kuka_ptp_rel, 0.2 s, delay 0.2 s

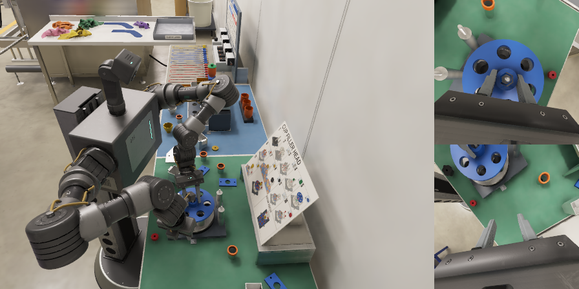R joints 136 55 -124 129 -63 27 -102, 410 -296 1018, 1 26 -97, 100 -4 0, 46. L joints 113 -6 -111 130 -51 -25 -14, 371 -78 918, 29 -41 -86, -82 -57 0, 41. Torso joints 673. Base. Camera 648 -809 1869, -19 75 -64, 96 27 3

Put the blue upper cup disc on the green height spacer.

R: PTP_REL {A1 -0.03, A2 0.00, A3 -0.02, A4 -0.06, A5 0.00, A6 0.01, A7 -0.06}
L: PTP_REL {A1 -0.41, A2 -0.05, A3 -0.22, A4 -0.29, A5 0.07, A6 -0.23, A7 -0.36}
L: GRIP(31.1)
